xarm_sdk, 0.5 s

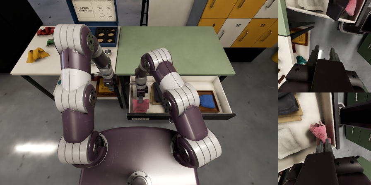R 394 -11 141, -37 0 -93, -93 0 37, 9. L 456 180 231, 1 0 -100, -100 -1 -1, 39. Base. Head 0 60. Camera 10 1 929, 50 0 -87, 0 -100 0
right.set_servo_cartesian([393.5, -10.5, 141.0, 158.4, 0.2, -89.9])
right.set_gripper_position(77)
left.set_servo_cartesian([456.3, 180.0, 230.8, -179.7, -0.2, -89.7])
left.set_gripper_position(352)
base.move(0.0, 0.0, 0.0)
head.move(0.0, 60.1)

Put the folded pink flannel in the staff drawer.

right.set_servo_cartesian([442.7, -11.1, 115.4, 161.4, 0.1, -89.8])
right.set_gripper_position(44)
left.set_servo_cartesian([456.6, 180.0, 230.7, -179.7, -0.2, -89.7])
base.move(0.0, 0.1, 0.0)
